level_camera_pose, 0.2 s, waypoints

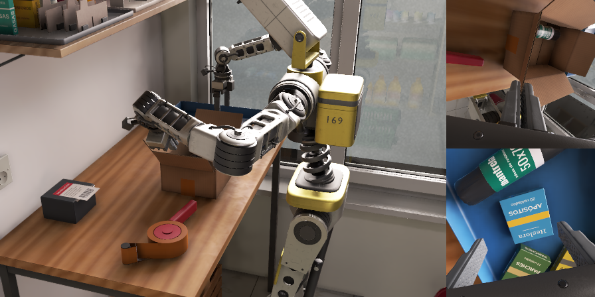R -4 770 2034, -1 100 -1, 36 1 93, 94. L -139 631 1377, 21 77 61, 25 -64 73, 4. Base. Camera 873, 0 42 91, 100 0 0
R499692759499600499536501593094 L465658594521577561525436573004 B500500500

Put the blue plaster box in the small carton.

R500694761499600500532500595094 L465658594521577561525436573007
